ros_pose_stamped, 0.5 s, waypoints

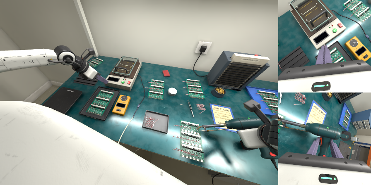R 455 -309 120, 51 -40 -76, 33 -73 60, 44. L 454 435 79, 45 -13 -88, -28 -96 0, 1. Base. Head 27 50. Camera 139 35 519, 57 29 -76, 45 -89 0
right_pose: {position: {x: 0.4552, y: -0.3094, z: 0.1203}, orientation: {x: 0.906, y: 0.243, z: 0.206, w: 0.278}}
right_gripper: {position: 0.0439}
left_pose: {position: {x: 0.4538, y: 0.4349, z: 0.0790}, orientation: {x: 0.960, y: -0.139, z: 0.240, w: 0.033}}
left_gripper: {position: 0.0014}
base: {forward: 0.0000, left: 0.0000, turn_left: 0.000}
head: {pan: 0.471, tilt: 0.871}

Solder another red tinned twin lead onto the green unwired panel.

right_pose: {position: {x: 0.4551, y: -0.3092, z: 0.1212}, orientation: {x: 0.906, y: 0.243, z: 0.207, w: 0.278}}
right_gripper: {position: 0.0385}
left_pose: {position: {x: 0.4400, y: 0.2470, z: 0.0774}, orientation: {x: 0.917, y: -0.347, z: 0.182, w: 0.073}}
left_gripper: {position: 0.0026}
base: {forward: -0.0001, left: 0.0000, turn_left: 0.000}
head: {pan: 0.468, tilt: 0.871}
